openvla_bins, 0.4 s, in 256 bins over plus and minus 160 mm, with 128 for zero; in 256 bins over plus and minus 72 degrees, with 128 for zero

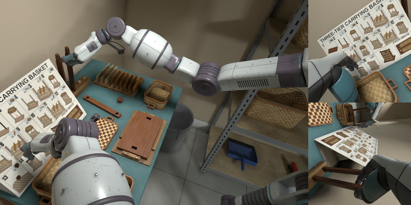R -374 -192 943, -84 14 53, -34 62 -70, 9, tips 21 41 154, 30 71 155, 6 71 155. L -328 190 704, -15 71 69, 95 29 -9, 119, tips 21 20 149, 30 -136 151, 6 -136 151. Base. Camera 795, 15 -71 -69

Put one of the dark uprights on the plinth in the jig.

128 127 127 128 128 128 0 129 140 125 128 121 126 128 124 127 128 129 129 128 128 128 255 128 128 128 128 128 128 128 128 128 128 128 128
